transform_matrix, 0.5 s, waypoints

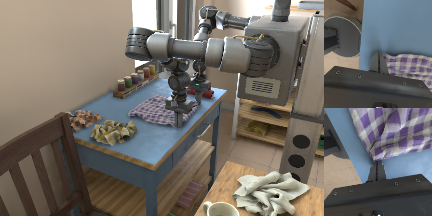R 401 -103 772, 0 0 -100, 100 1 0, 2. L 380 173 773, 0 0 -100, 100 0 0, 2. Base. Camera -118 1179 1385, 45 -78 -43, -87 -50 -1
right matrix: -0.008 1.000 0.000 0.401 1.000 0.008 -0.003 -0.103 -0.003 0.000 -1.000 0.772; gripper: 0.002
left matrix: 0.001 1.000 0.002 0.380 1.000 -0.001 0.000 0.173 0.000 0.002 -1.000 0.773; gripper: 0.002
base: 0.000 0.000 0.000

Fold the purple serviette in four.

right matrix: -0.002 1.000 0.002 0.398 1.000 0.002 0.005 -0.102 0.005 0.002 -1.000 0.787; gripper: 0.000
left matrix: -0.006 1.000 -0.004 0.380 1.000 0.006 0.006 0.175 0.006 -0.004 -1.000 0.788; gripper: 0.000
base: 0.000 0.000 -0.001
